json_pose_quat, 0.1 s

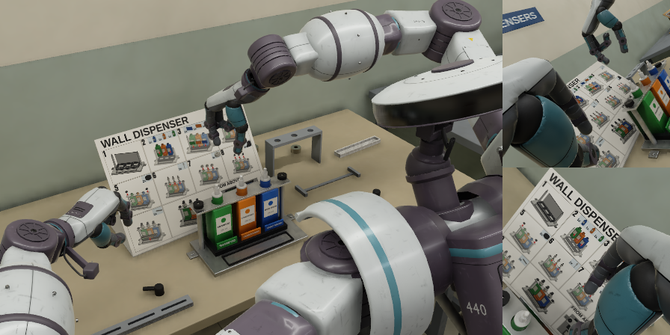R 645 158 1067, 1 0 -100, 91 42 1, 25, tips 21 26 153, 22 90 155, 8 54 91. L 504 452 1014, 42 -41 -81, -57 57 -59, 4, tips 21 -41 153, 24 -76 155, 8 -54 93. Base. Camera -383 575 1671, 77 -36 -52, -43 -90 -2
{"right": {"position": [0.645, 0.158, 1.067], "rotation": [0.005, 0.538, 0.843, 0.003], "gripper": 0.025, "thumb": [0.021, 0.026, 0.153], "index": [0.022, 0.090, 0.155], "middle": [0.008, 0.054, 0.091]}, "left": {"position": [0.504, 0.452, 1.014], "rotation": [0.121, -0.366, 0.878, -0.283], "gripper": 0.004, "thumb": [0.021, -0.041, 0.153], "index": [0.024, -0.076, 0.155], "middle": [0.008, -0.054, 0.093]}, "base": [0.000, 0.000, 0.000]}

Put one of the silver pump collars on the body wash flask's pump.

{"right": {"position": [0.682, 0.108, 1.067], "rotation": [-0.001, 0.520, 0.854, 0.000], "gripper": 0.026, "index": [0.021, 0.090, 0.155], "middle": [0.009, 0.054, 0.092]}, "left": {"position": [0.504, 0.451, 1.014], "rotation": [0.121, -0.366, 0.878, -0.282], "index": [0.023, -0.076, 0.155]}}
